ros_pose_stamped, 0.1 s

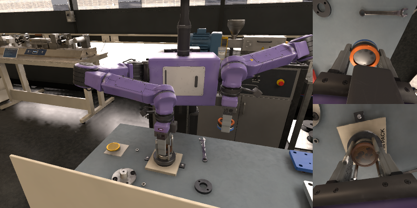R 420 -82 81, 0 0 -100, -97 25 0, 58. L 397 147 171, 0 0 -100, -97 25 0, 59. Base. Camera 1064 -57 557, -91 -7 -41, -7 100 -2
right_pose: {position: {x: 0.4199, y: -0.0820, z: 0.0805}, orientation: {x: 0.612, y: -0.790, z: -0.001, w: 0.002}}
right_gripper: {position: 0.0575}
left_pose: {position: {x: 0.3966, y: 0.1472, z: 0.1712}, orientation: {x: 0.611, y: -0.792, z: 0.001, w: 0.000}}
left_gripper: {position: 0.0587}
base: {forward: 0.0000, left: 0.0000, turn_left: 0.000}

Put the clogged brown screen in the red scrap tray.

right_pose: {position: {x: 0.4193, y: -0.0827, z: 0.0914}, orientation: {x: 0.612, y: -0.791, z: -0.001, w: 0.002}}
right_gripper: {position: 0.0475}
left_pose: {position: {x: 0.3965, y: 0.1471, z: 0.1724}, orientation: {x: 0.611, y: -0.792, z: 0.001, w: 0.000}}
left_gripper: {position: 0.0485}
